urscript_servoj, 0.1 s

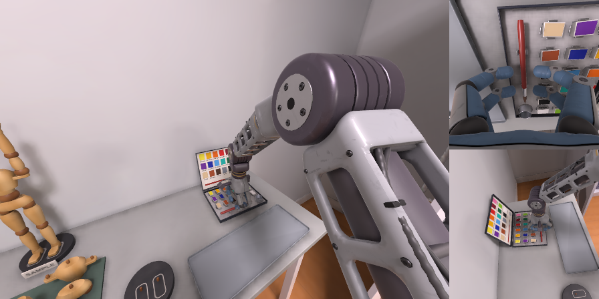R joints -32 39 91 0 49 -12, 840 325 37, 1 0 -100, 71 70 1, 29, tips 18 -23 130, 18 22 131, -18 22 131, -18 -22 131. Torso joints 244. Base. Head 18 24. Camera 337 219 521, 87 29 -40, 31 -95 0
servoj([-0.5602, 0.6800, 1.5908, -0.0080, 0.8621, -0.2091])
rq_move(197)
set_thumb([0.018, -0.023, 0.130])
set_index([0.018, 0.022, 0.131])
set_middle([-0.018, 0.022, 0.131])
set_ring([-0.018, -0.022, 0.131])
set_torso([0.244])
set_base([0.000, 0.000, 0.0000])
set_head([0.3183, 0.4128])

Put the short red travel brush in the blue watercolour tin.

servoj([-0.5614, 0.6416, 1.5276, -0.0074, 0.9630, -0.2089])
rq_move(156)
set_thumb([0.018, -0.034, 0.134])
set_index([0.018, 0.034, 0.133])
set_middle([-0.018, 0.034, 0.133])
set_ring([-0.018, -0.034, 0.133])
